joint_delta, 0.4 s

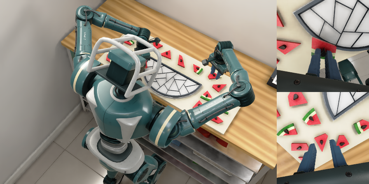R joints 119 35 -125 87 -65 75 -116, 515 -212 155, 0 1 -100, 38 92 1, 30. L joints 108 43 -113 115 98 -74 29, 404 161 94, -1 -1 -100, -64 -77 1, 11. Torso joints 419. Base. Camera -519 -471 1521, 44 32 -84, 58 -81 0

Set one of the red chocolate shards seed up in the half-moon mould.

R368504509416432436502500 L469450507462488517365497 B500500500
